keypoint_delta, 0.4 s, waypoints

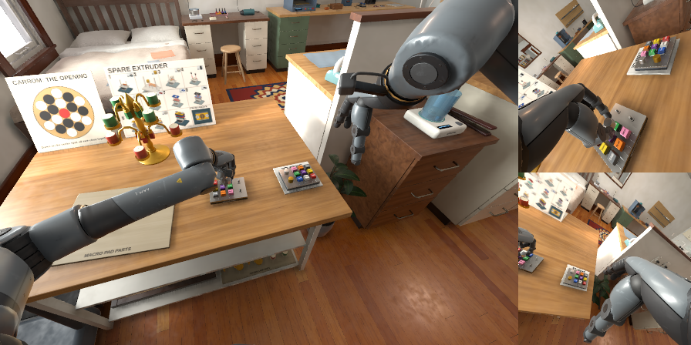R 183 263 351, 0 100 0, 7 0 100, 96, tips 17 -13 122, 29 106 123, 6 107 125, -18 107 121. L -106 522 478, 1 100 2, -32 2 -95, 5, tips 17 -30 123, 25 -60 125, 6 -44 72, -13 -40 64. Camera 1405, 0 72 69, 100 0 0

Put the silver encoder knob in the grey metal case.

R500500500 L535520498503501506500501496t501496499i500503498m500500500r500500500
